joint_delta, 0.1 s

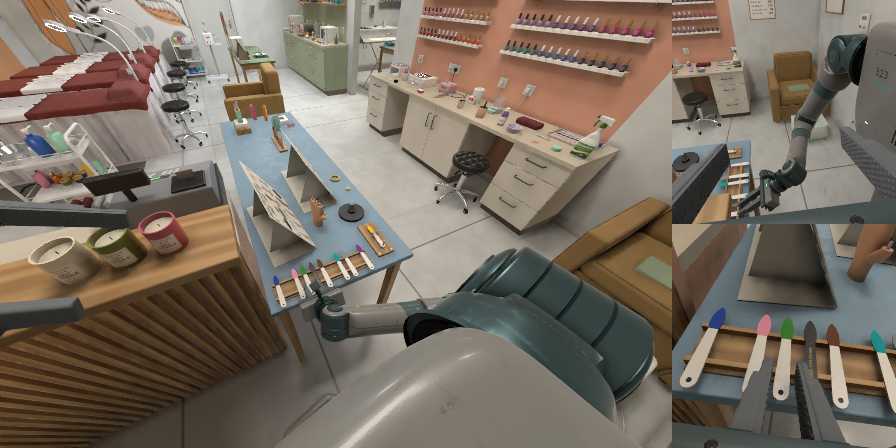R joints 2 34 -52 124 -27 -80 -107, 485 -215 50, 77 -16 -62, -20 -98 0, 25. L joints 55 35 -18 125 -55 82 -15, 399 77 576, -31 -89 -35, -95 29 10, 128. Torso joints 854. Base. Camera 118 -48 781, 55 -42 -72, -60 -80 0

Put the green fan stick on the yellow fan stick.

R498496497469492525515500 B500500500
